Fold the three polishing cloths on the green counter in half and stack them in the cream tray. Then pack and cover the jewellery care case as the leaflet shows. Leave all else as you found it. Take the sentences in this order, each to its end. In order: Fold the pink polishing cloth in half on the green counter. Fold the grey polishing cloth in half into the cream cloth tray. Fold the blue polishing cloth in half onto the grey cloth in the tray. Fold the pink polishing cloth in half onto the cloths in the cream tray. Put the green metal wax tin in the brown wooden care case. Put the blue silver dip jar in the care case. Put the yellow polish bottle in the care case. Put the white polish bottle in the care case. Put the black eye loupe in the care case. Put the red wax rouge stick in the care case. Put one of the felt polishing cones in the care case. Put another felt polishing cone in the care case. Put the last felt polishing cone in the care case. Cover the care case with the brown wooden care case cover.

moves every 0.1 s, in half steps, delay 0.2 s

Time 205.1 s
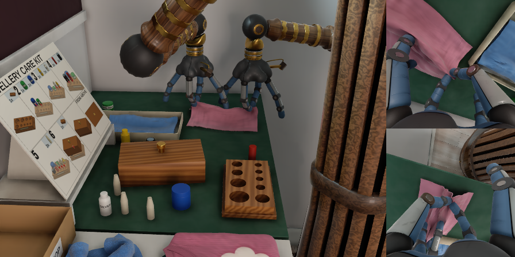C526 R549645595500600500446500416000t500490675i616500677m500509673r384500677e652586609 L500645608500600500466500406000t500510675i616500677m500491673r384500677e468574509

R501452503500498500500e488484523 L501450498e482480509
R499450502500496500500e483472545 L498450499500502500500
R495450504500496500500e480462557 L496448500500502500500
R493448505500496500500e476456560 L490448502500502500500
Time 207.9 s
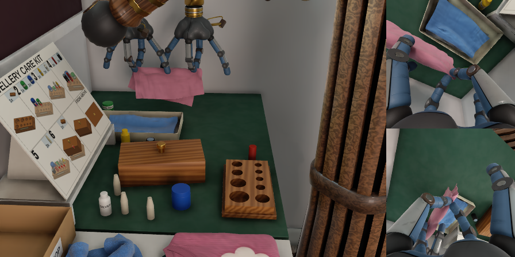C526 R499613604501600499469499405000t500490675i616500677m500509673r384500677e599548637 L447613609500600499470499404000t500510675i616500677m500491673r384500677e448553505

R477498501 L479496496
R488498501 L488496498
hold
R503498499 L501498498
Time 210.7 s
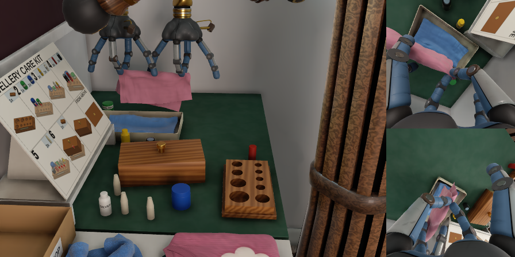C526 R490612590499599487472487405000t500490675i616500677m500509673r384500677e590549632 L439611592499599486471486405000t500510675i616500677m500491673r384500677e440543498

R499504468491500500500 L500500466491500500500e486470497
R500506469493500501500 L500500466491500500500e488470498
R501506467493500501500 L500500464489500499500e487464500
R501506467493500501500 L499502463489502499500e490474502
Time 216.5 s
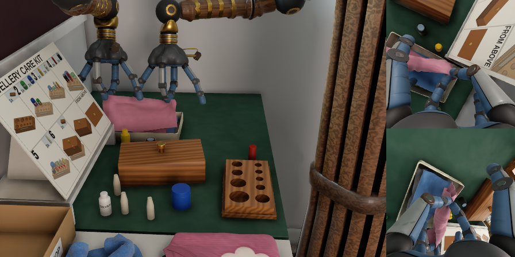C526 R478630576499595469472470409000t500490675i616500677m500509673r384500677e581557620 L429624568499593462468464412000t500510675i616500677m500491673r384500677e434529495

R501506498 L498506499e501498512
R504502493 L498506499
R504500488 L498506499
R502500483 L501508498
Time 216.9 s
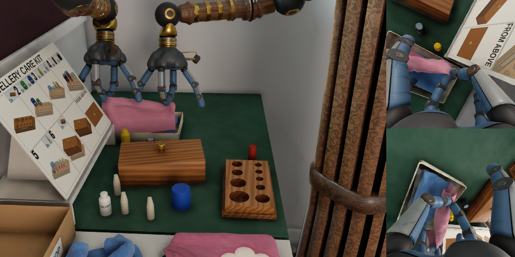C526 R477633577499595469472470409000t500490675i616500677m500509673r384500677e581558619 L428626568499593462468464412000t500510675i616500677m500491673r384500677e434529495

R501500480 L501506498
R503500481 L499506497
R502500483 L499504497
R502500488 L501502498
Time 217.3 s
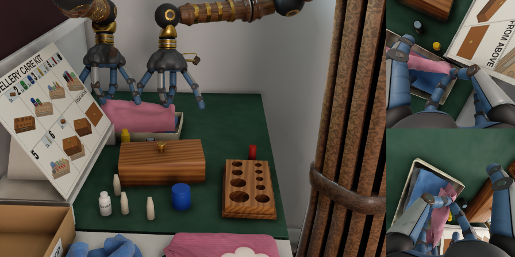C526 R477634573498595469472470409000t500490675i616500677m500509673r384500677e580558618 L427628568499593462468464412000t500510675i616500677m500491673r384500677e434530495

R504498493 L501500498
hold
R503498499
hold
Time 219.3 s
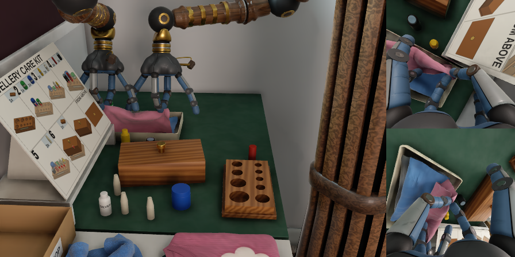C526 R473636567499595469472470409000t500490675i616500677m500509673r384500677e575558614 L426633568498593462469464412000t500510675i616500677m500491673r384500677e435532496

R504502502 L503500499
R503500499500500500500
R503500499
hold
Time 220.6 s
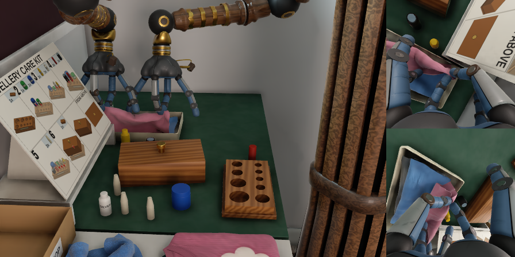C526 R473638568499595469472470409000t500490675i616500677m500509673r384500677e576558613 L426634568498593463469464412000t500510675i616500677m500491673r384500677e435533497

R504498513 L503510506
R506498514 L503512508
R506500514 L503512508502500501500
R507500513e496490507 L504510509504500502500
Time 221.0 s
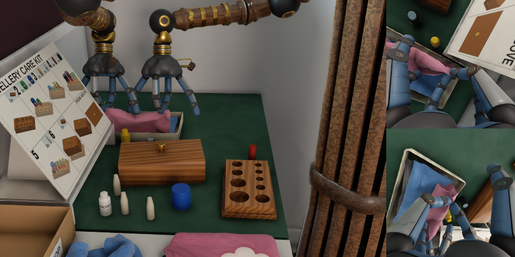C526 R473638570499595469472470409000t500490675i616500677m500509673r384500677e576558614 L426636570499593463468464412000t500510675i616500677m500491673r384500677e436534498

R505502512e494490503 L503510511504500500500
R505504512503500499500 L503510511504500500500
R507506513 L503508511504500500500
R507508513 L503508511504500500500
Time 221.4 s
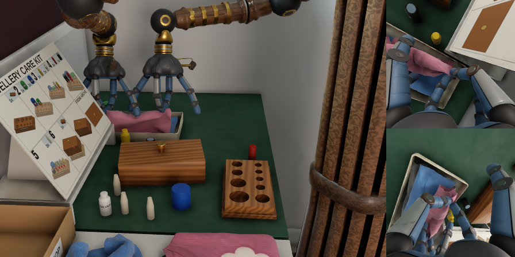C526 R474638573498595469472470409000t500490675i616500677m500509673r384500677e577557615 L426639572498593464468466412000t500510675i616500677m500491673r384500677e437536500

R507508513 L503508513504500500500
R507508513502500501500 L503508513504500500500
R507508513504500500500 L504506513504500500500
R506508510 L504506513506500501500
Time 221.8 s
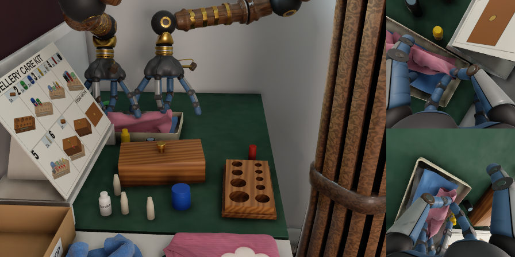C526 R475640576499595470472471409000t500490675i616500677m500509673r384500677e578558616 L426642575499595467468469410000t500510675i616500677m500491673r384500677e438537501

R506506510504500500500 L503506513506500501500
R506508510504500500500 L503506513504500500500
R506508510504500500500 L503504515504500500500e502500517
R506508510504500500500 L503504515506500501500
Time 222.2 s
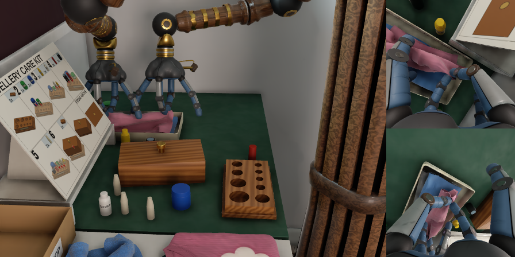C526 R475642579499596473472473408000t500490675i616500677m500509673r384500677e578558616 L426644578499596471468472409000t500510675i616500677m500491673r384500677e439539501

R505508512504500500500 L502504514506500501500
R505508512504500500500 L504504513504500500500
R506508510504500500500 L504504513504500500500
R506506510 L503504515506500501500
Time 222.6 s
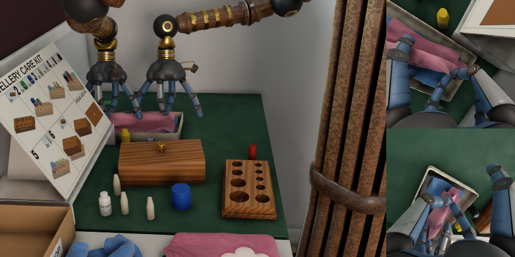C526 R476645582499597476472476407000t500490675i616500677m500509673r384500677e578558616 L426646582499597475468476408000t500510675i616500677m500491673r384500677e439539503

R506506510502500501500 L503502513506500501500
R504506509504500500500 L503500511504500500500
R504504505 L503500506
R504500502 L503500504
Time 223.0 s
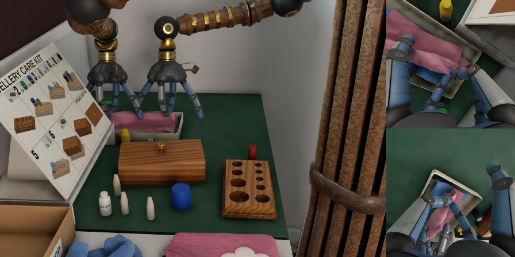C526 R477647584499597478472478407000t500490675i616500677m500509673r384500677e579559616 L426647585499598478469479407000t500510675i616500677m500491673r384500677e440540503

hold
hold
hold
R502500501t500508495i503500499m500488493r498500499 L504500500t500492495i502500499m500512493r497500499
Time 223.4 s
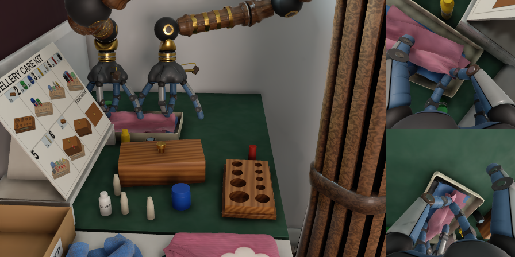C526 R477647585500598479472480406000t500490675i616500677m500509673r384500677e579558616 L426647586499598479468480407000t500510675i616500677m500491673r384500677e440540504

R501502503t500500499i514500493m500498499r486500493 L504502502t500500499i514500493m500502499r486500492
R503502504t500491503i524500486m500510504r483500491 L503504504t500509502i522500487m500490504r483500490
R503504504t500488504i522500486m500514506r478500487 L503504506t500512504i520500488m500486506r479500487
R503504504t500489504i517500487m500514506r484500489 L504502505t500512504i516500489m500485506r480500486
R504502502i508500493m500508503r487500489 L503500504t500506502i511500491m500492503r487500490
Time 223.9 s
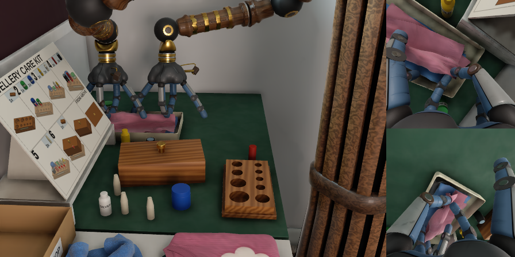C526 R477648586500598479472480406008t500485676i634500668m500512675r370500670e579558616 L426648587499598479469480407007t500515676i632500668m500487675r371500670e441541505

Rt500499500i505500496m500503501 Lm500498501
Ri504500496 L503498499
R503498499
Ri502500498
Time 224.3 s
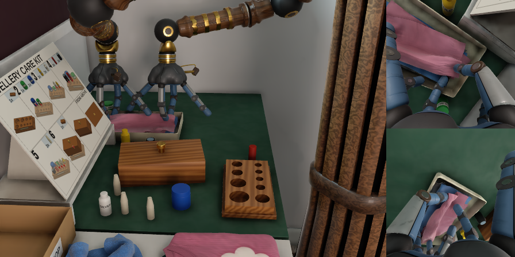C526 R477649587500598479472480406026t500477679i644500660m500523679r356500659e579559616 L426649588499598479468480407026t500523679i645500658m500477679r355500658e441541506

hold
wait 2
R504496502499500502500 L503496504
R503492506 L502494510502502501500
R503488511 L503490515
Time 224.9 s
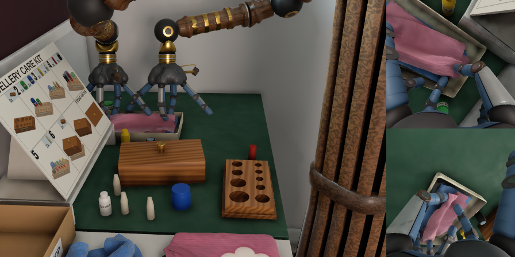C526 R477649587499598479472480406026t500477679i647500657m500523679r354500657e579559616 L426649588499598479468480407026t500523679i646500657m500477679r354500658e441541506

R503484511 L502486517500500500500
R503482511 L503484515
R504480509499500502500 L504480513498500499500
R503478506497500501500 L506476510497500501500
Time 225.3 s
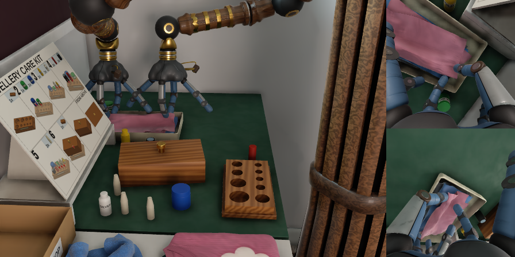C526 R477647588499598479472479406026t500477679i646500657m500523679r354500657e580558617 L426648591499598480468480407026t500523679i646500657m500477679r354500658e441541508

R503478504496500500500 L505474507496500500500
R502482501 L504478505496500500500
R502488501497500501500 L504484502
L503490499
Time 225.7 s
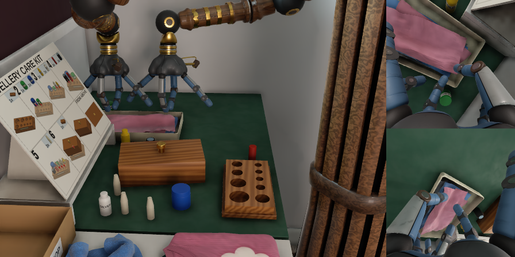C526 R477643590498597477472478407026t500477679i646500657m500523679r354500657e581557619 L427643593499597478468478408026t500523679i646500657m500477679r354500658e441539511

R503496499 Le501494512
hold
hold
R504498497t500503500m500497500 L505498496499500502500t500497500m500503500
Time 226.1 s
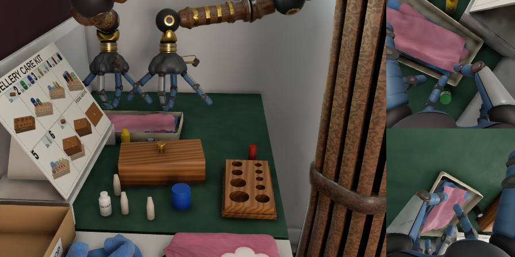C526 R477641590498597476472476407026t500477679i646500657m500523679r354500657e581557619 L427641593499597477468478408026t500523679i646500657m500477679r354500658e441537512

R503498490t500505500m500495500 L503498490t500495500m500505500
R504498484501500503500m500494500e496498500 L502498483498500504500t500495500m500505500
R503498477t500505500m500494500 L503498477498500504500t500495500m500506500
R505500473501502503500t500502499i499500501m500496498 L503500472497500505500t500498499m500504498
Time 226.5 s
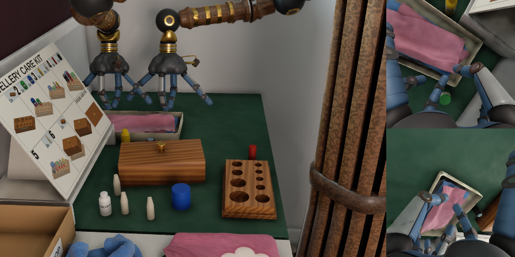C526 R477641589498597476472476407019t500481679i646500657m500520679r354500657e581557619 L427641592498597476468477408020t500520679i646500657m500480679r354500658e440537511

R506502471500502504500t500508496i495500505m500488493r502500502 L501500471497502505500t500492496i496500504m500512494r503500503
R505502473500500504500t500502499i499500501m500496498r500500501 L503500472497502505500t500498499i500500501m500503498r500500499
R505504473t500507497i496500503m500489495r502500502 L503502472497500505500t500493497i496500503m500510495r503500502
R504506475501500503500t500511494i495500504m500484491r507500506 L502504474497500505500t500490494i495500504m500516490r505500504
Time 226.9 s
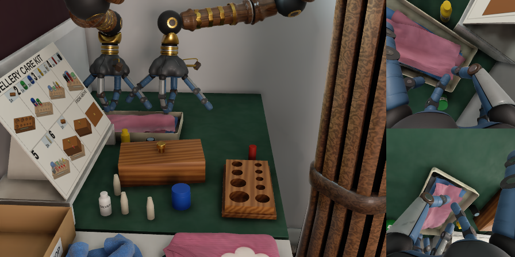C526 R477642584495597476472476407009t500485677i645500658m500514677r355500657e582559619 L426642587495597475468474409009t500515678i646500658m500487677r354500658e439537507

R503506477t500513492i492500506m500481487 L504504475495500504500t500486492i492500507m500520487r507500505
R505506478t500495503i504500496m500509505r497500497 L506504476t500505504i507500494m500491506r493500494
R507508479t500494504 L503506477496500503500t500505503i508500493m500493504r491500493
R506512480t500494503m500510505 L502508479494500503500t500506503i506500495m500490505r491500493e502500505
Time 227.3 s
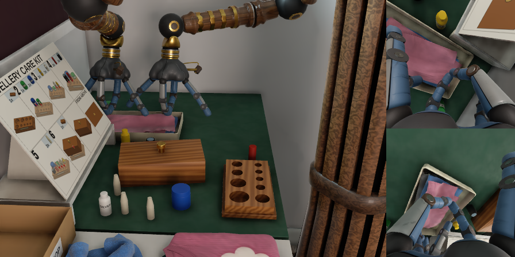C526 R477643578494597477472476407000t500491675i638500664m500505673r360500663e583561617 L427643581491596472469471409000t500509675i636500666m500495673r366500667e439537503

R504516479 L504510479t500503501i504500497r495500496e501500507
R504520484m500502501 L505516482495500502500t500501501m500497502r497500497
R504522488 L504520484
R503520495t500501500m500499500 L505520491497500501500
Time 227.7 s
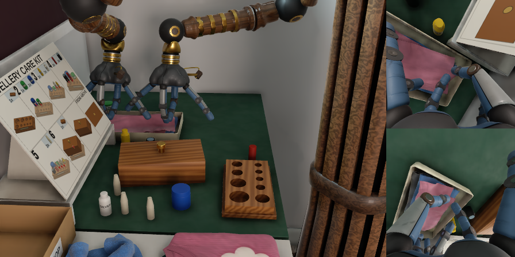C526 R478647574494597477472476407011t500485678i645500657m500515679r354500657e582562615 L427645576489594469470467410010t500515679i645500658m500485678r356500660e438537502

R504518497m500499500 L503518495
R503512499 L504512497
R503506499 L503506499
R503502499
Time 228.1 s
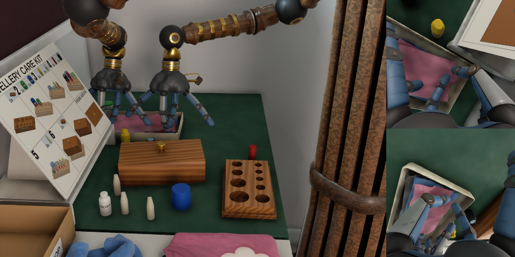C526 R478651573494597477472476407010t500485678i646500657m500515679r354500657e582564613 L427650574489594467470465411010t500515679i645500659m500485679r354500658e440540502

hold
hold
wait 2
L503498499
R503500499 L504500497
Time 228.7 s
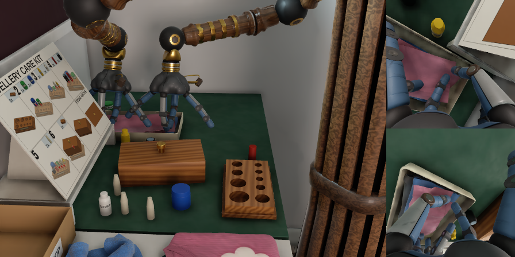C526 R478652573494597477472476407009t500486678i646500657m500515679r354500657e582565613 L427651574489594467470465411010t500515679i645500659m500485679r354500658e440540502

hold
L501500498
R503500499
L503500499
hold
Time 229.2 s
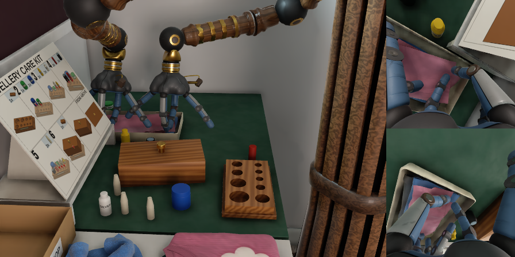C526 R478652572494597477472476407009t500486678i646500657m500515679r354500657e582565613 L427651574489594467470465411010t500515679i645500659m500485679r354500658e440541502

R503500499 L503500499
hold
L504500497
hold
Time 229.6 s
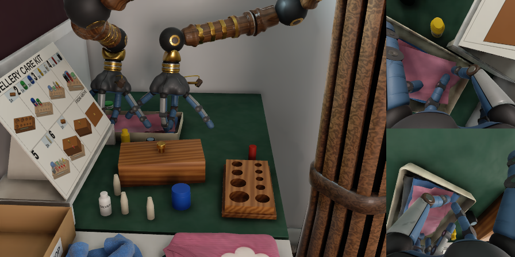C526 R477653572494597477472476407009t500486678i646500657m500515679r354500657e582565612 L427652574489594467470465411010t500515679i645500659m500485679r354500658e440541502

R503500499 L503500499
hold
L503498499
hold
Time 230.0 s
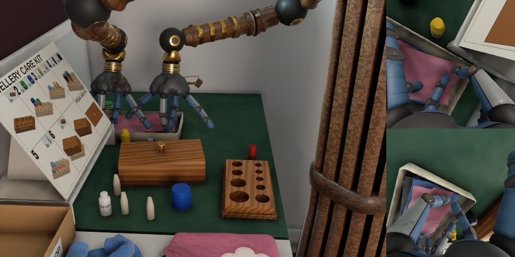C526 R477653572494597477472476407009t500486678i646500657m500515679r354500657e582565612 L427652574489594467470465411010t500515679i645500659m500485679r354500658e440541502

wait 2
L503498499
R504500497 L501500498
hold
R503500499 L503500499
R503500499
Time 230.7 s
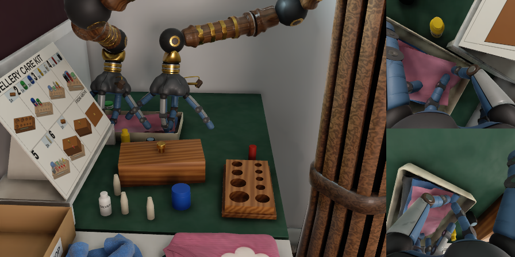C526 R478654572494597477472476407009t500486678i646500657m500515679r354500657e582565612 L427653573489594467470465411010t500515679i645500659m500485679r354500658e440541502

R503500499 L504500497
R503500499
R503500499t500499501 L503500499
R501500498 L503500499
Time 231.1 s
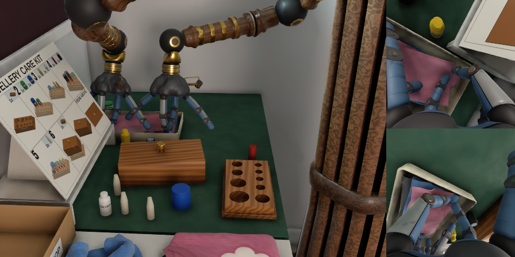C526 R478654572494597477472476407009t500486678i646500657m500515679r354500657e582565612 L427653573489594467470465411010t500515679i645500659m500485679r354500658e440542502

R501502498 L503500499
L501500498
Lm499500500
Rt500498501
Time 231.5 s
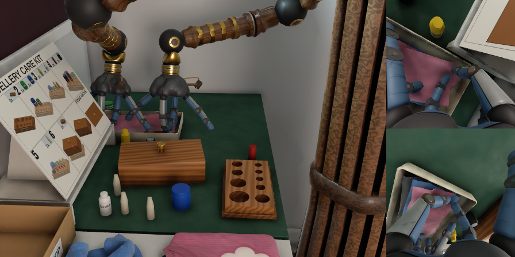C526 R477654572494597477472476407009t500486678i646500657m500515679r354500657e582565612 L427654573489594467470465411010t500515679i645500659m500486679r354500658e440542502

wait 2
R504498497499502502500t500497501 Lm500499500
R502498496 L502498501500502500500
R500500496500504500500 L499498502500504500500
R497500494500506500500t500498501 L498498504500506500500
R497500492500506500500 L498498504502506501500m500498501
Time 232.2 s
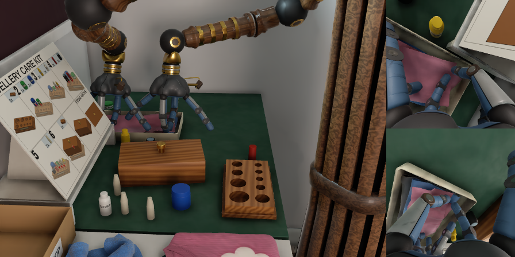C526 R477654572493597477471476407010t500485679i646500657m500515679r354500657e582565612 L426654573489594467470466411009t500515679i645500659m500486678r354500658e441542502

R497500492499506502500 L498498504501506503500
R497498494499506502500 L498498504499506502500
R498498495500506500500 L499498506500506500500m499498501
R497500496500504500500t500499501 L498498504
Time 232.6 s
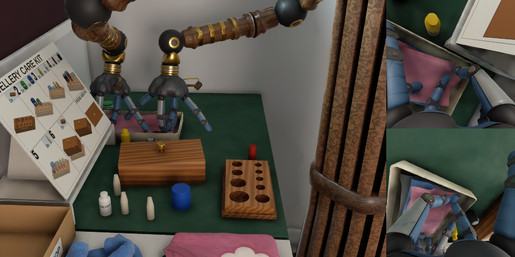C526 R476654570492597477467476409010t500485679i646500657m500515679r354500657e582566611 L425654574487594468466466413009t500515679i645500659m500486678r354500658e440541503

R499500497 L499498502500502500500
hold
Lm500497501
hold
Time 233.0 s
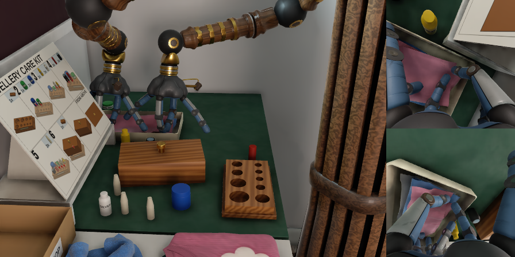C526 R475654570491597477465476410010t500485679i646500657m500515679r354500657e581566610 L425654575486594468463466414010t500515679i645500659m500486678r354500658e440541504

hold
R501496498499502502500 L501494498
Rt500499501 L501492498502502501500m499498502
R501496498502502501500 L500494500
R501496498502504501500 L500496500500502500500m500500501
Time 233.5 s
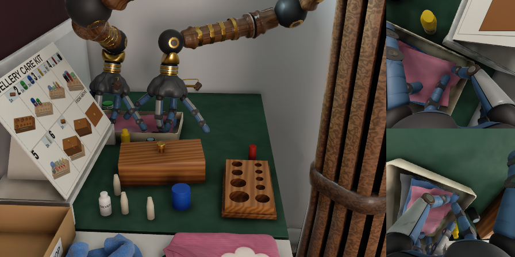C526 R475654570491597477464475410010t500485679i646500657m500515679r354500657e581566610 L424653575486594468463465414011t500515679i645500659m500485678r354500658e440541504

R501498498 L500498500m500501500
R500500500500502500500 L500498500500502500500m500501499
R498498499500504500500t500501499 L501498503500504500500m500501499
R499498497 L499498502500504500500
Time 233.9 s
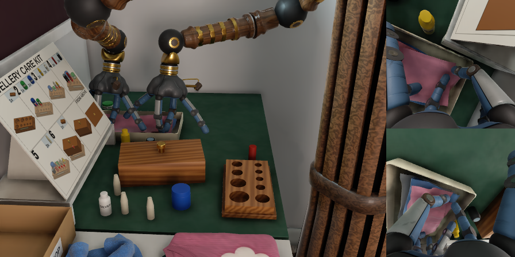C526 R474653569490597478462476411011t500484680i646500657m500515679r354500657e581566610 L424653575486594469461466414011t500515679i645500659m500484680r354500658e440541503

R500498496500502500500 L499498502500504500500
R498498495500504500500 L501496503
R498498495500504500500 L501496503500504500500
R499498493500504500500 L500498504500506500500
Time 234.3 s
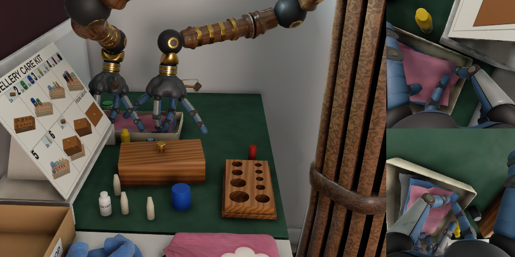C526 R473653569490597478460476412010t500485679i646500657m500515679r354500657e581566610 L423653576485594469459466416010t500515679i645500659m500485679r354500658e440540503

R499498493499504502500 L500498504500506500500
R499498493499504502500 L500496504501504503500
R500498496500504500500 L501496503
L504498502500502500500
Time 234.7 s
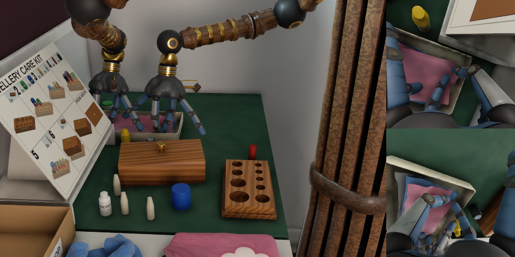C526 R472653568489597478457475413010t500485679i646500657m500515679r354500657e580566609 L423653577484594470455466417010t500515679i645500659m500485679r354500658e440540504

hold
L503498499
hold
R504502502500498500500 L501500498500498500500
R505504503500496500500 L499502497500496500500
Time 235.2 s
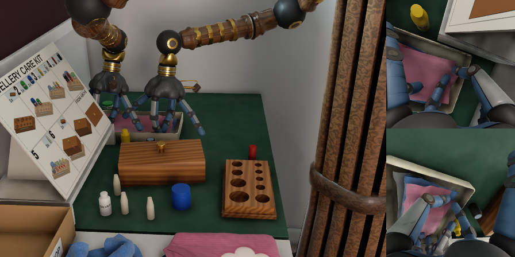C526 R472653567489597478456476414010t500485679i646500657m500515679r354500657e580567608 L423653577483594470455466418010t500515679i645500659m500485679r354500658e440540505

R505502503500494500500 L501502498499496502500
R505500503 L502500496499496502500
R505500503500496500500 L502498496500496500500
R505500503500494500500 L503498495500496500500
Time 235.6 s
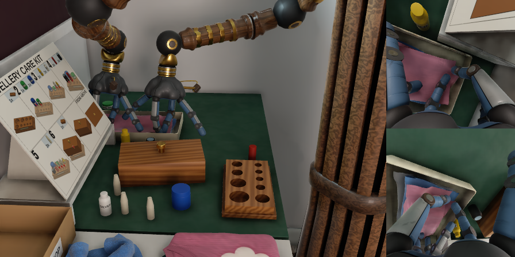C526 R472654568490597478459475412009t500486679i646500657m500515679r354500657e580566608 L422654577484594470457466417010t500515679i645500659m500486679r354500658e440540505

R507498504502494501500 L505498496500496500500
R508498502502496501500t500498501 L505498496500494500500
R508498502500496500500 L505498494500494500500
R508498502500494500500 L507498495500496500500
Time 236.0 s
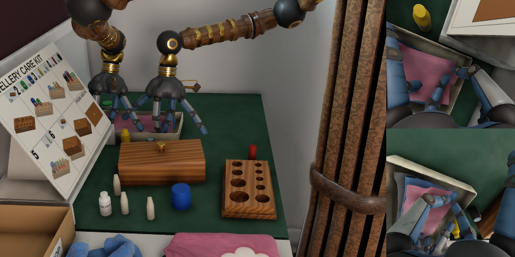C526 R473654569490597478462476411009t500486678i646500657m500515679r354500657e580566609 L422654576485594469460466415010t500515679i645500659m500486679r354500658e440541504

R510500503500494500500t500498501 L507498495500494500500m500499501
R511500501500494500500 L508498493500494500500
R511498501500494500500 L511500492500494500500
R511498501500494500500t500497501 L511500492500494500500
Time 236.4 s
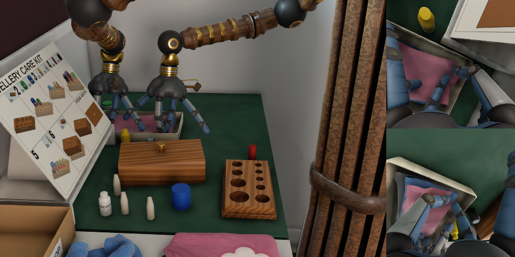C526 R475654569491597478466476409009t500486678i646500657m500515679r354500657e581566610 L423653575487594469464466413010t500515679i645500659m500486679r354500658e441541504

R511498501500494500500 L514498491500492500500e500500504
R512500502500494500500 L514498491500494500500m500498501
Rt500498501 L509498496500496500500
L505498498
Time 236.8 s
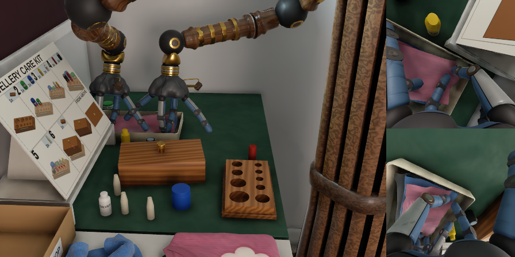C526 R476654569492597477470476408010t500485679i646500657m500515679r354500657e582566610 L426654574488594468468466412009t500515679i645500659m500486679r354500658e440542502

Lm501498501
Lm501497501
R503498499
R503496499 L503494499
R502492501498500499500t500499502 L503490499
R502486501 L504486500m501498501
